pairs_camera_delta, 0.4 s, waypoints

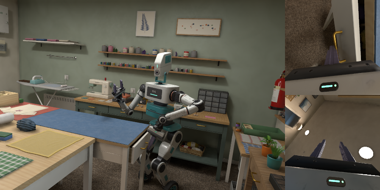R -219 -105 1796, 6 -52 -85, 75 -54 39, 60. L 46 422 1601, -42 90 11, -86 -44 26, 0. Base. Camera 724, 8 -98 -17

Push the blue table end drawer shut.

R: position x=-1 y=+0 z=+0 rotation rx=+0.0 ry=-0.1 rz=-0.2 | L: position x=-13 y=-4 z=+2 rotation rx=-0.1 ry=+0.2 rz=+0.6 grip=+1 | base forward=+0 left=+0 turn_left=+0.1
